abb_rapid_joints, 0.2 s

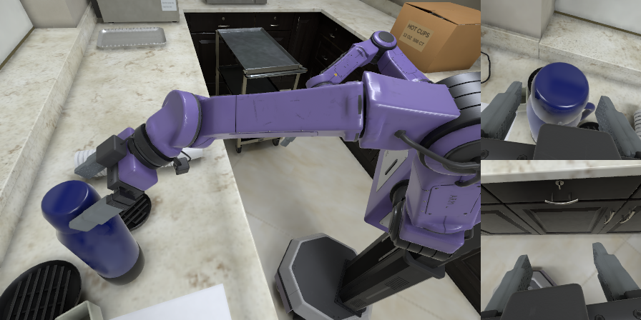R joints 113 43 71 122 72 55 -166, 469 -14 79, 34 46 -82, 81 -58 0, 77. L joints 163 13 -16 87 -55 -40 83, 603 558 305, 53 66 -53, 78 -63 0, 94. Torso joints 726. Camera 302 627 636, 29 -61 -74, -86 -50 7
T_ROB_R: MoveAbsJ [113.2,42.7,70.7,122.1,72.0,54.5,-166.0], vmax, fine, tool0;
T_ROB_R: g_MoveTo 77.0;
T_ROB_L: MoveAbsJ [162.9,13.0,-16.2,87.0,-54.8,-39.6,82.5], vmax, fine, tool0;
T_ROB_L: g_MoveTo 93.7;
Set_torso [725.7];

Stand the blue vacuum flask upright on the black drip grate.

T_ROB_L: MoveAbsJ [158.6,15.1,-16.7,82.8,-56.0,-37.5,81.7], vmax, fine, tool0;
